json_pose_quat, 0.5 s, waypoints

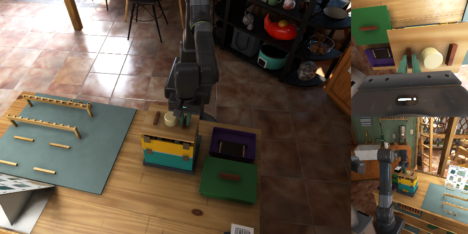R 572 68 1139, 0 1 -100, 0 -100 -1, 11. Base. Camera 1162 173 1893, -62 -15 -77, -22 98 -1
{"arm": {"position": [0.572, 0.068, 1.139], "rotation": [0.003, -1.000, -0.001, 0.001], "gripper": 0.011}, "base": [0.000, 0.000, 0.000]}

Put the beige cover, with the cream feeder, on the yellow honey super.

{"arm": {"position": [0.571, 0.067, 1.130], "rotation": [0.002, -1.000, -0.001, 0.001], "gripper": 0.000}}
